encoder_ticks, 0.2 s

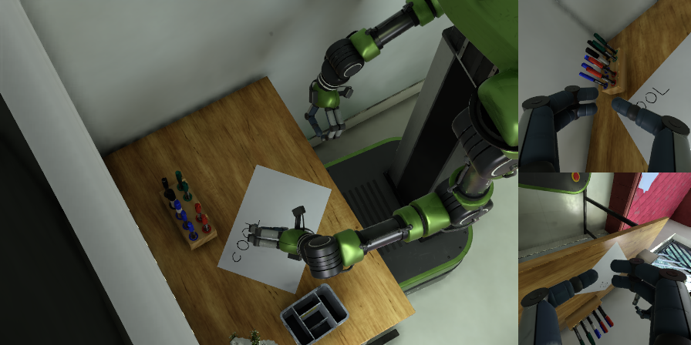R joints -4 -52 123 1 -45 -88, 215 -119 73, 32 68 -67, -31 74 60, 16, tips 0 -17 130, 12 16 131, -12 16 131. L joints 0 -11 109 36 -92 -24, 486 62 158, 62 -67 -40, -62 -11 -78, 16, tips 0 17 129, 12 -16 131, -12 -16 130. Torso joints 677. Base. Camera 680 572 1962, -14 -33 -93, -91 40 -1
1998,1460,3453,2058,1531,1051,16,0,-17,130,12,16,131,-12,16,131,2045,1925,3285,2453,1005,1777,16,0,17,129,12,-16,131,-12,-16,130,677,0,0,2048

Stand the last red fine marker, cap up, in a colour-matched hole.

1998,1460,3453,2057,1531,1051,16,0,-17,130,12,16,131,-12,16,131,2022,1905,3383,2248,910,1696,16,0,17,129,12,-16,131,-12,-16,130,677,0,0,2048
